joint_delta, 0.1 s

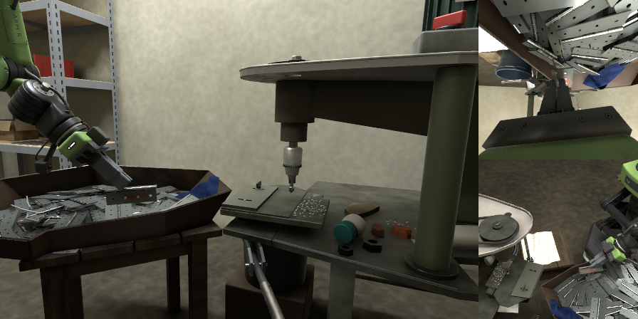R joints -51 83 0 100 44 -16 71, 429 183 505, 67 -23 -71, 25 96 -9, 6. Torso joints 19. Camera 403 -458 654, 40 90 -17, 91 -41 1

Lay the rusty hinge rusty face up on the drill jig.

R511480502535491464518494
